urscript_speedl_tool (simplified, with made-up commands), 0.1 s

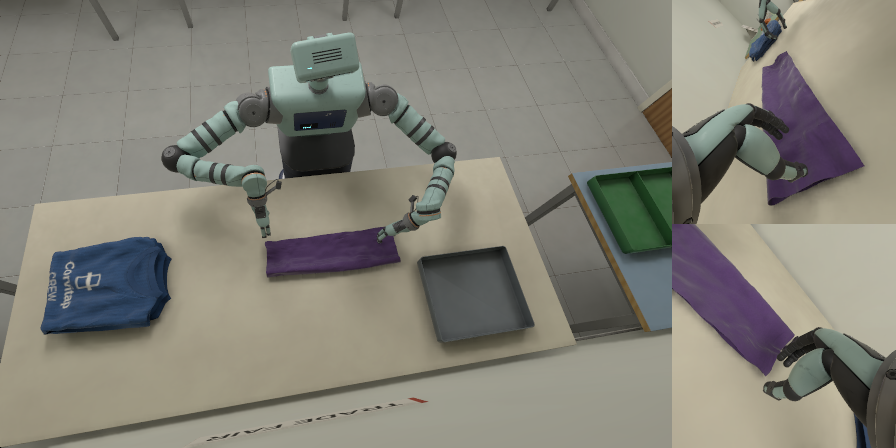R -178 1120 468, 0 100 0, 16 0 -99, 34, tips 13 16 105, 18 63 105, 4 63 105. L 264 1145 454, -5 100 -2, 93 6 37, 49, tips 13 -8 105, 18 -70 105, 3 -70 105. Base. Camera 1202, 6 92 40, 100 -6 0

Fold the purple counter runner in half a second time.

right: speedl(in_tool([0.000, 0.000, 0.000, 0.00, 0.00, 0.00]), a=5)
right: rq_move(147)
right: set_thumb([0.000, 0.000, 0.000])
right: set_index([0.000, 0.000, 0.000])
right: set_middle([0.000, 0.000, 0.000])
left: speedl(in_tool([-0.020, -0.006, 0.009, 0.05, 0.01, 0.42]), a=5)
left: rq_move(98)
left: set_thumb([0.000, 0.000, 0.000])
left: set_index([0.000, 0.000, 0.000])
left: set_middle([0.000, 0.000, 0.000])
set_base([0.000, 0.000, 0.00])
